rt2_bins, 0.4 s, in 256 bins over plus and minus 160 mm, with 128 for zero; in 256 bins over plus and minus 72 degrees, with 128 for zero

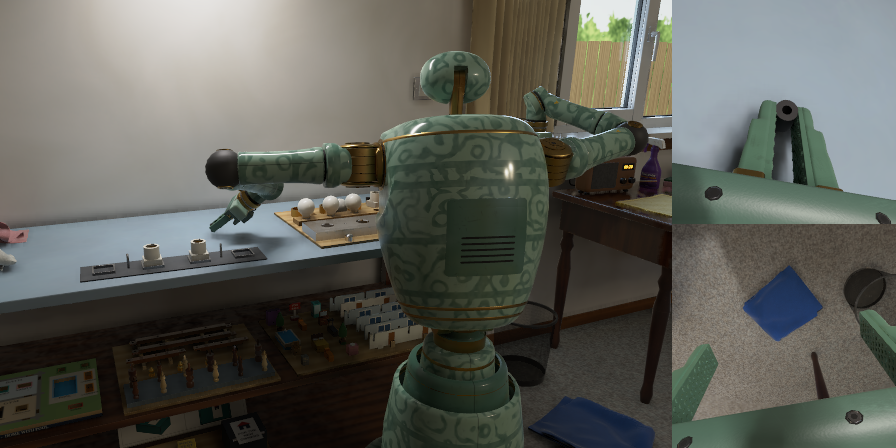R 455 -369 176, 0 0 -100, 99 17 0, 110. L 431 607 30, 24 74 -63, 97 -17 17, 14. Base. Camera -1247 481 522, 95 -13 -28, -13 -99 1

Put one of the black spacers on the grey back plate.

0 128 128 128 128 128 128 0 128 127 122 138 139 125 255 128 128 128
